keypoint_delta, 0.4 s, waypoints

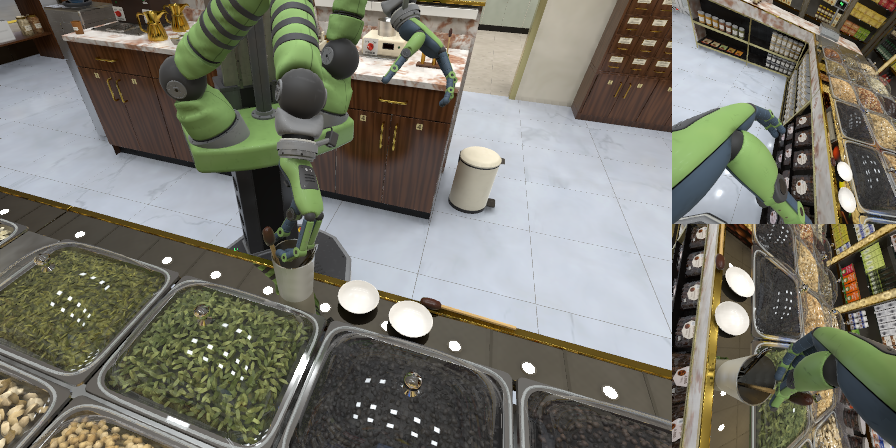R -90 443 477, -46 88 -9, 50 17 -85, 24, tips 15 22 147, 23 61 144, 6 61 144. L 175 281 785, -23 68 -70, -95 -30 3, 118, tips 15 27 141, 23 -110 144, 6 -110 144. Camera 579, 1 64 77, 100 -2 0

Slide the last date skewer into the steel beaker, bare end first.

R537451495529517508532512498t500500500i500500500m500500500 L500500500500500500500500500
